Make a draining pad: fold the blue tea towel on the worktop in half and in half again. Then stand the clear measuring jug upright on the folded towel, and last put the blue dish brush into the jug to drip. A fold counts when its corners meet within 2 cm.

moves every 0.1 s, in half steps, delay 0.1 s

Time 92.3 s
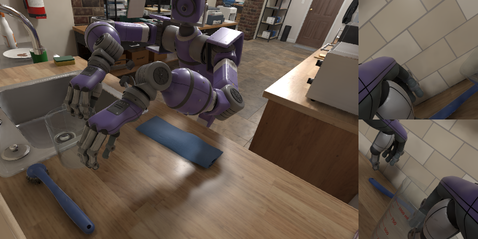C534 R443588374491593465476464410001t515536625i521552626m504553626r487562622e426555483 L464586333480593468550537578036t515478624i521428625m504427626r488427621e548580399

hold
Ri499491496
R500500500i499490496
hold
hold
R501478507 Li500501500m500501499
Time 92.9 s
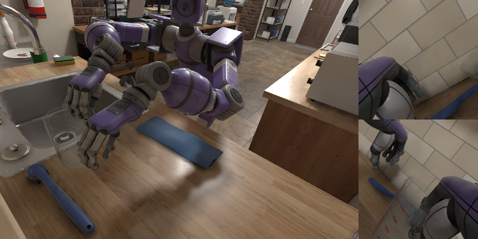C534 R443588374491593465476464410000t515538624i521552625m504552625r487560621e426555483 L464586333480593468550537578036t515478624i521428625m504427626r488427621e548580399

R505458519
R514452546t501517494m500494497
R525460575i499489496 L499502498
R530472597t502520492i499487495m500493496r500498499 L490514488
R533486604t502522491i499486494 L478526476
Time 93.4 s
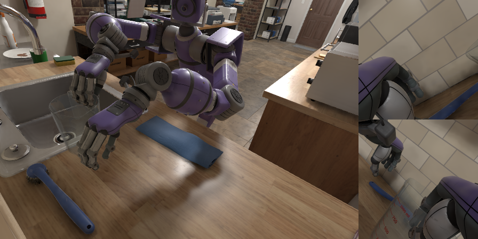C534 R446580383490593465476464410000t516538624i521552625m504552625r487560621e421550489 L464586333480593468550537578035t515478624i521428625m504428625r488427621e548580399

R533494602 L471536464500498500500
R533496594 L467542460
R526498577 L466544458498498501500
R518498550 L467542460
R510498525 L471536464
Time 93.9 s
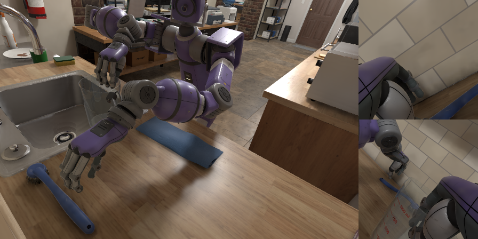C534 R454577408491593464476463410000t516538624i522552625m504552625r487560621e413547503 L457595324480593469550537578035t515478624i521429625m504428625r488427621e538580400

L479530471
L489516483
L495506494
hold
L500500500500498500500
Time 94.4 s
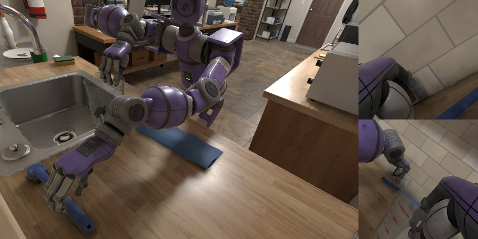C534 R456577411491593465476464410000t516538624i522552625m504552625r487560621e413547504 L452601318480593468549538578035t515478624i521429625m504428625r488427621e528578403

R498500501
hold
L500502500
L503518500
L504536499
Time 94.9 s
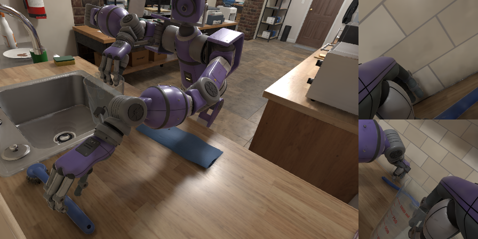C534 R455577411491593465476464410000t516538624i522552625m504552625r487560621e413547504 L452601318480593468549538579035t515478624i521429625m504428625r488427621e528578403

L506548501
L504544502
L505528503503498497500
L505510506506496498500
L505502509507496497500
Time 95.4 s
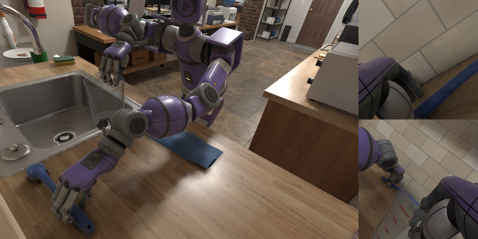C534 R455577411491593465476464410000t516538624i522552625m504552625r487560621e413547504 L454611318481593468549537579035t515478624i521429625m504428625r488427621e529583403

L505502509507494497500
L503500507507494497500
L503500507506494495500t499501501
L503500507506496495500
L505500509507496497500
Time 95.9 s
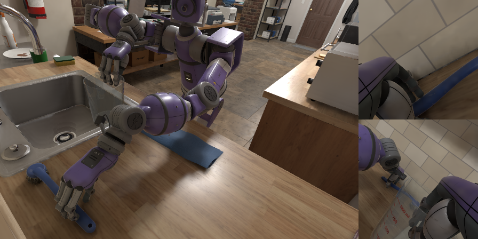C534 R455577411491593465476464410000t516538624i522552625m504552625r487560621e413547504 L455611320485595474546530584035t515478624i521428625m504428625r488427621e528582404

L506502508506494498500t500501500
Rt501522491r501499500 L505502506506494498500
L505502506507494497500
L503502507507494497500
L505502509506494495500
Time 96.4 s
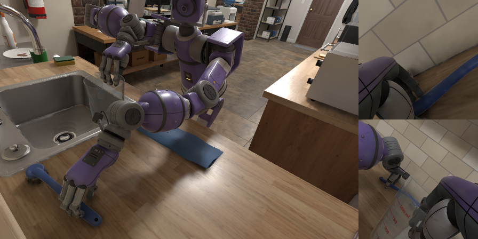C534 R455577411491593465476464410000t516538624i522552625m504552625r488560621e413547504 L456611322489597479542524587035t515478625i521428625m504428625r488427621e528581404

L503502507506496495500
L501500504i499500500
L501500502
hold
hold
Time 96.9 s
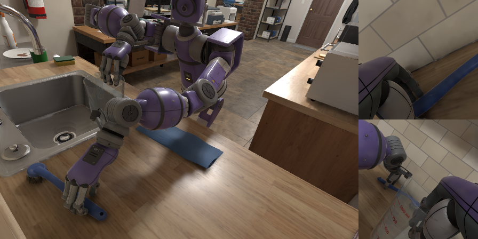C534 R455577411491593465476464410000t516538624i522552625m504552625r488560621e413547504 L457612324492598482540519590035t515479625i521428625m504428625r488427621e527580404

Lt500496500i501503500m500502501r500503500
Lt500494500i501505500m500504501r500505500
Li500505500m500505500
Lt500495500i500505500m500506500r500505500
Lt500495500i500505500m500506500r500505500
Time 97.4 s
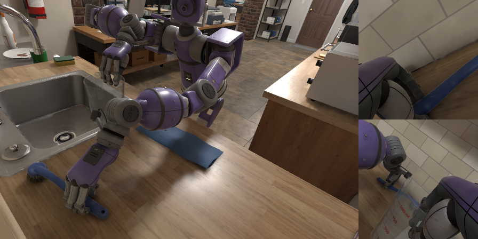C534 R455577411491593465476464410000t516538624i522552625m504552625r488560621e413547504 L457612324492598482540519589025t515473625i521433625m504433625r488432621e527580404

Lt500498500i500505500m500505500r500505500
Lt500494498i500503499m500502499r500506500
Lt502483494i500508497m500504497
Lt503473490i499513495m500506497
Lt503472490i499515495m501508497r500504499
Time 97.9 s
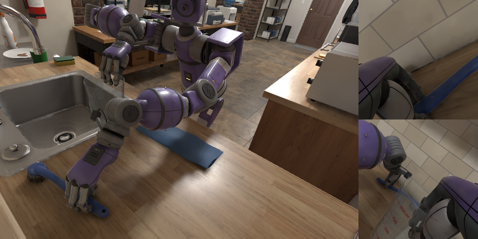C534 R455577411491593465476464410000t516538624i522552625m504552625r488560621e413547504 L457612324492598482540519589020t515471624i521436625m504435625r488439622e527580404

Li499516495m501509497
Lr500505498
Li500517494
Lt501473490m500508497
hold
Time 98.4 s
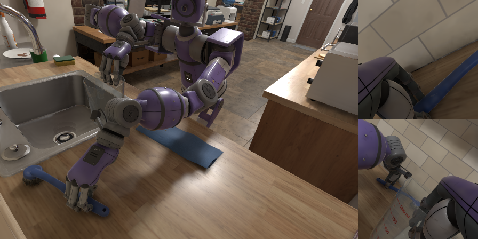C534 R455577411491593465476464410000t516538624i522552625m504552625r488560621e413547504 L457612324492598482540519589019t516470624i521436625m504436625r487441621e527580404

L500496500
L506478501
L513452503e518480488
L523422502497502500500
L531404503496506498500
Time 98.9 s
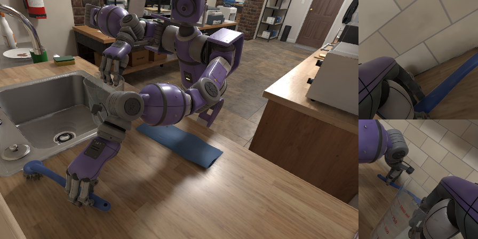C534 R455577411491593465476464410000t516538624i522552625m504552625r488560621e413547504 L459605324492598482540520589019t516470624i522436625m504436625r487441621e528578403

L538404505489514496500
L542416510484522493500
L542434510478526489500
L540446508476528489500
L539454510476530489500
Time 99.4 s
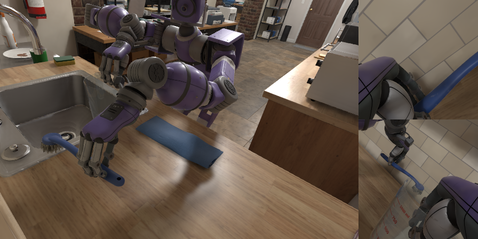C534 R455577411491593465476464410000t516538624i522552625m504552625r488560621e413547504 L469584326495595469556529578019t516470624i522436625m504436625r487441621e541574399

L539454510477530490500t500473489r501503499
L539454510477530490500
L539454510477528490500
L539454510477528490500
R504498499 L540454508477530488500e555484501
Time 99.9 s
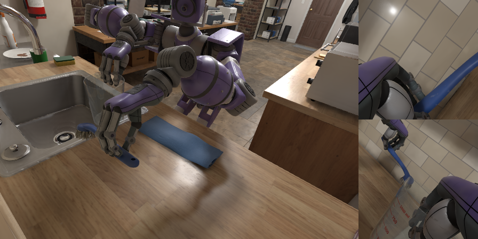C534 R455577411491593465476464410000t516538624i522552625m504552625r488560621e413547504 L479571327493586450577537552019t516470624i522436625m504436625r488440621e556574397

R522498498500496500500 L540456508478528489500e554480503
R542498494500492500500 L540454508477528490500e551486505
R566496493498488501500 L539456510477528490500
R582496490498486501500 L540454508477530490500
R592496490500484500500e533484452 L540454508477530490500t499473490i498516494
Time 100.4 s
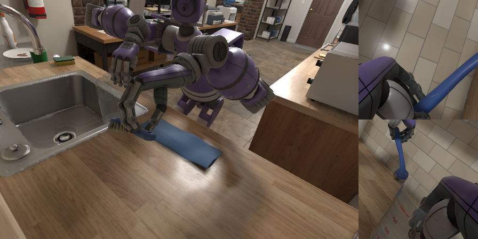C534 R466577410493593464482464409000t516538624i522552625m504552625r488560621e415546500 L489559329486575435590537522019t516470624i522436625m504436625r488440621e570570398

R594496488500482500500e538484451 L542454507476528489500
R594496488500482500500 L539456507476528489500
R594496488499482498500 L539456507477530488500
R594496488499482498500 L539456507478528489500
R595496490497482500500 L538458505480526491500
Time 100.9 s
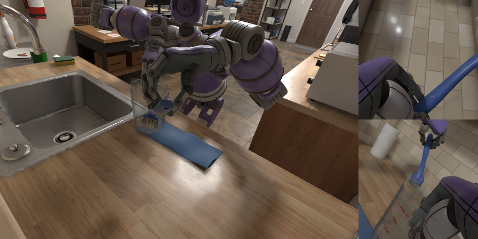C534 R490576406499593464496464407000t516538624i522552625m504552625r488560621e425543487 L499546331474561426595528490019t515470624i520436625m504436625r488440621e579567400

R591502491498484501500 L528468506484520493500
R578508491500486500500 L518480503488514494500
R552518494500490500500 L510490502
R526522497499494498500
R510516500
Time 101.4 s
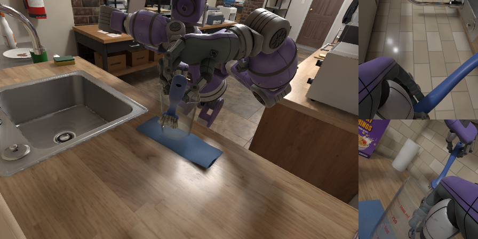C534 R510579404502593464508464407000t516538624i522552625m504552625r488560621e437543476 L505540332466554423594522474019t515470624i520436625m504436625r488440621e581565401

hold
R500500500
hold
hold
R498504501
R500508500
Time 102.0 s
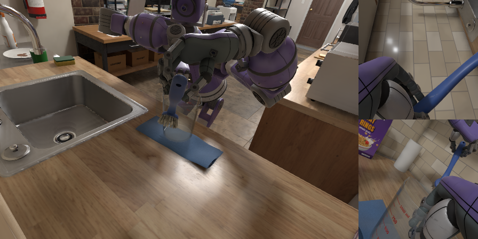C534 R511580404503593464508464407000t515538624i522552625m504552625r488560621e437544476 L504540332466554423594522474019t515470624i520436625m504436625r488440621e581565401

R500510500
R499510498
R497510500
R497510500
R500510500
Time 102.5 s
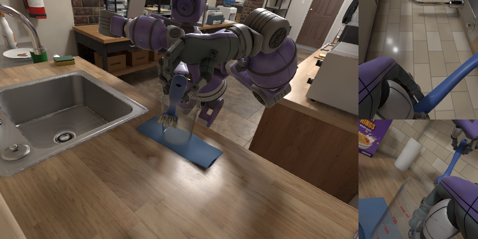C534 R510583404504593464508464407000t515538624i522552625m504552625r488560621e437546475 L504540332466554423594522474019t515470624i520436625m504436625r488440621e581565401

R500510500
R500510500
R499510498
R499510498
R500512500
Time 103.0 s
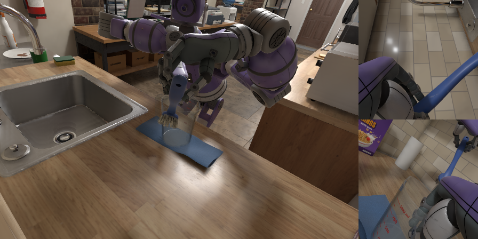C534 R510586404504593464508464407000t515538624i522552625m504552625r488560621e437548475 L504540332466554423594522474019t515470624i520436625m504436625r488440621e581565401

R500512500
R499512498
R500498500
hold
hold
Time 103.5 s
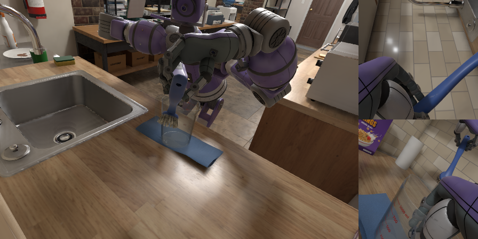C534 R510587404503593464508463407000t515538624i522551625m504552625r488559621e437548475 L504540332466554423594522474019t515470624i520436625m504436625r488440621e581565401

hold
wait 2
Rt501521491i498488495m501494497r500498499
R500500500501500502500t500510497i499495498m500497499r500499500
Rt500499500i501500500m499500500r500501500
Ri501501500m500501500
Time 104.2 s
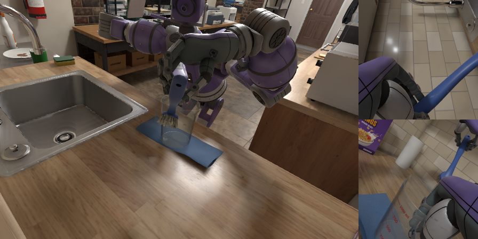C534 R510587404503593464509464407000t515537624i521552625m504552625r488559621e437548475 L504540332466554423594522474019t515470624i520436625m504436625r488440621e581565401

Rt500499500i500501500m500502500r500502500
Rt500498500i500502500m500502500r500503500
Rt500496500i500504500m500504500r500504500
Rt500490500i500512500m500511500r500510500 Lt499473489
Rt500486500i499516500m500516500r500514500
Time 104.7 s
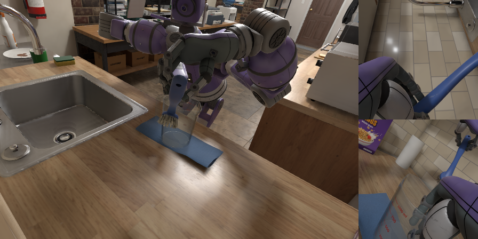C534 R510587404503593464509464407008t515533624i522556626m504556625r488564621e437548475 L504540332466554423594522474019t515470624i520436625m504436625r488440621e581565401

Rt500488500i499515500m500514500r500512500
Rt500494500m500509500
Rr499501500
Rr499497500
hold
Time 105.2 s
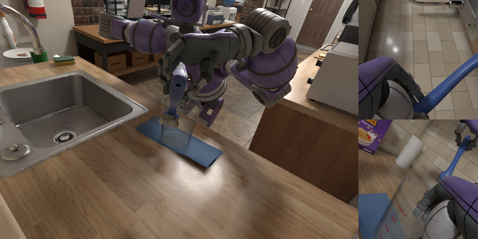C534 R510587404503593464509464407038t515520624i521573626m504573625r488577621e437548475 L504540332466554423594522474019t514470624i520436625m504436625r488440621e581565401

hold
L500498500
R500498500
hold
hold
L500498500
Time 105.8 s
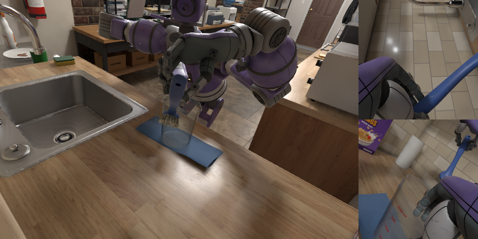C534 R510587404503593464509464407038t515520624i521573626m504573625r487574621e437548475 L504540332466554423594522474019t514470624i520436625m504436625r488440621e581565401

R500498500
R500488500 L500494500
R500474500 L500490500
R498460501 L501486502
R498446501 L500484503
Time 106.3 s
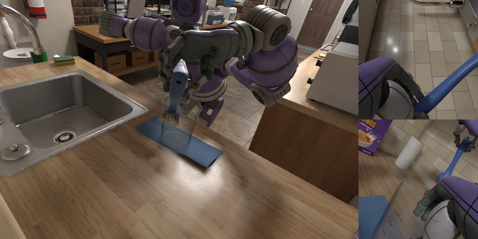C534 R510583404503593464509464407038t515520624i521573626m504573625r487574621e437546475 L504539332466554423594522474019t514470624i520436625m504436625r488440621e581564401

R495442504500502500500 L501482507500502500500
R492442509502504499500 L501482514497504500500
R475454523507510499500 L503480536493508498500
R455472539512518498500 L507478559488512494500
R442482552516524497500 L509478581485518491500
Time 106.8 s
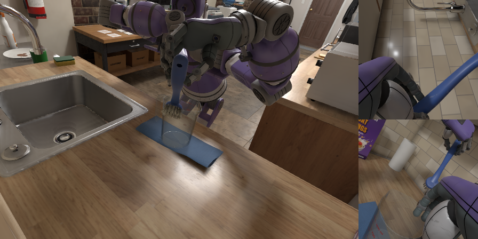C534 R506570407501594467503467406038t515520624i521573626m504573625r487574621e436538478 L505534337464552423593520470019t514470624i520436625m504436625r488440621e581563401

R437490559517524499500 L507482595485520491500
R435492560517526499500 L509486603485520494500
R433492560517526499500 L510492605485518494500
R437492556517526499500 L511498602488516494500e555494530
R444494551517522499500 L508502596491514495500
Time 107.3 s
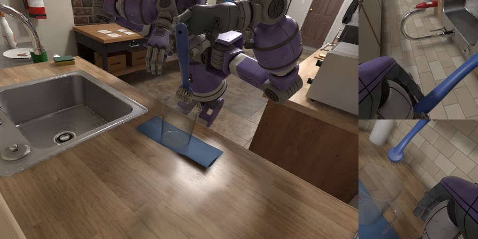C534 R489567423498598481481481404038t515520624i521573626m504573625r487574621e428533489 L507530363454543422588508453019t514470624i520436625m504436625r488440621e592563406

R456496541514518499500 L506506577493512495500
R469498528510512500500 L504504553496508495500
R483498514506506501500 L503502529499504498500t500474490
hold
hold
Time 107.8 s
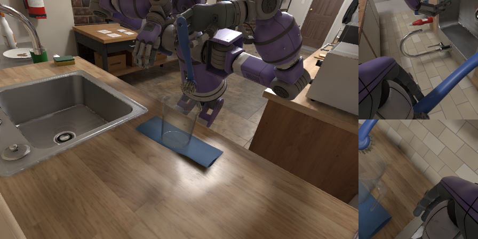C534 R480566431497599490470490405038t515520624i521573626m504573625r487574621e424531496 L508530378450540423585503447019t514470624i520436625m504436625r488440621e601561411

hold
L500520500
L500540500500502500500
R500500500 L500556500
L498564501
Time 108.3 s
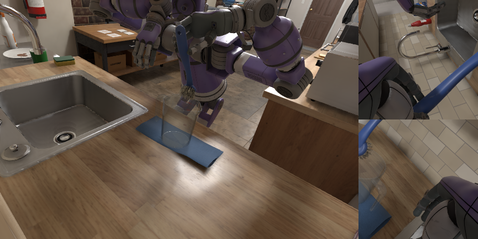C534 R480566431496599491470490405038t515520624i521573626m504573625r487574621e424531496 L508536378450540424584503446019t514470624i520436625m504436625r488440621e605562414

L500570503
L500572503
L501568502e529482536
L500560500
L500554500
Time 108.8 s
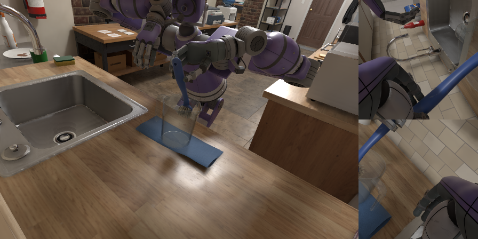C534 R480566431497599491470490405038t515520624i521573626m504573625r487574621e424531496 L508554378450540424584503446019t514470624i520436625m504436625r488440621e616557425

L501548502
L500546503
L498544501
L500542500
L501534502
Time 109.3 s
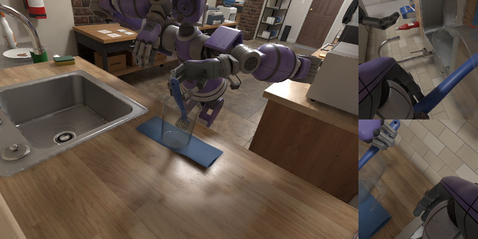C534 R480566431496599491470490405038t515520624i521573626m504573625r487574621e424531496 L508566378449540424584503446019t514470624i520436625m504436625r488440621e619554430

L501520502
hold
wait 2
L500502500
L500506500
L500510500
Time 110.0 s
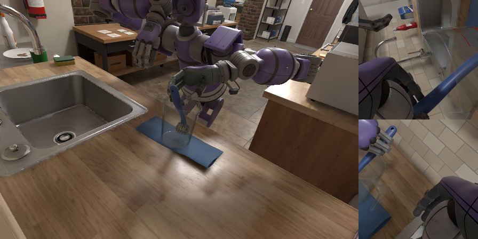C534 R480566431496599491470490405038t515520624i521573626m504573625r487574621e424531496 L508570378449540424584503446019t514470624i520436625m504436625r488440621e619554430

L500510500
L500512500
L500512500
L500498500
Lt502474491
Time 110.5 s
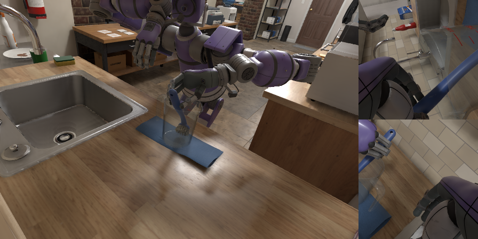C534 R480566431496599491470490405038t515520624i521573626m504573625r487574621e424531496 L508573378449540424584503446019t514470624i520436625m504436625r488440621e619554431

hold
L500500500
hold
hold
Lt501477492i500514496m500506498
Lt500490497i500506498m500503499r500501500
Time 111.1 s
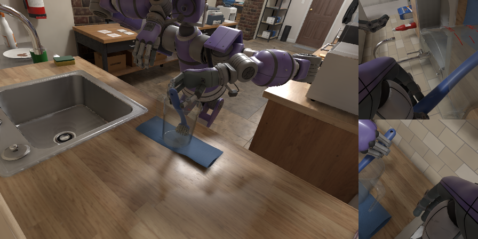C534 R480566431496599491470490405038t515520624i521573626m504573625r487574621e424531496 L508572378449541424584503446019t514470624i520436625m504436625r488441621e619554430

Lt500501500i500499500m500499500r500499500
Lt500501500
Lt500501500i500499500m500498500r500497500
Lt500502500i500498500m500498500r500497500
Lt500505500i500496500m500496500r500495500
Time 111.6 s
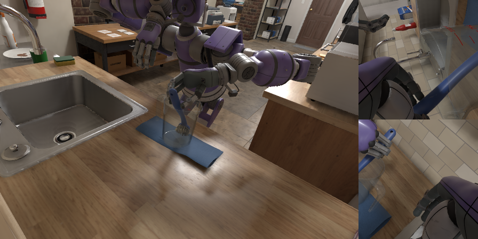C534 R480566431496599491470490405038t515520624i521573626m504573625r487574621e424531496 L508572378449541424584503446023t515472625i520434625m504434625r488439621e619554430

Lt500510500i500490500m500491500r500489500
Lm500491500r500489500
L501500502r500490500
hold
hold
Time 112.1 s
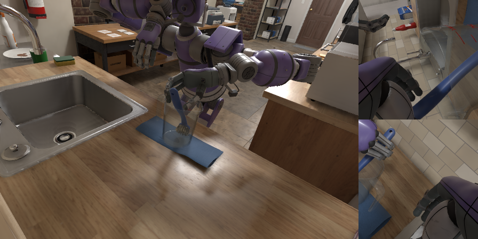C534 R480566431496599491470490405038t515520624i521573626m504573625r487574621e424531496 L508572379449541424584503446043t514482624i520424625m504424625r488426621e619554431

hold
Lt501500500i501500500
hold
L500498500
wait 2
L501500502
L505492509
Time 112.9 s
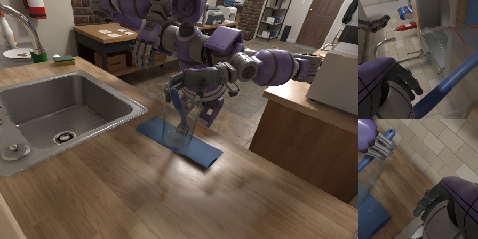C534 R480566431496599491470490405038t515520624i521573626m504573625r487574621e424531496 L508572379449541424584503446044t515483624i521423625m504424625r488424621e619554431

L512484518
L517476525
L520472528
L523462522
L527454517
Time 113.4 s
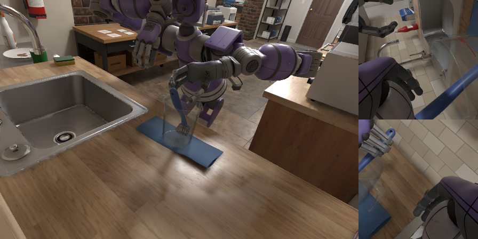C534 R480566431496599491470490405038t515520624i521573626m504573625r487574621e424531496 L511567383450541424584503446044t515483624i521423625m504424625r488424621e622551436

L531440506
L536424497
L538418490
L534424488
L528438490
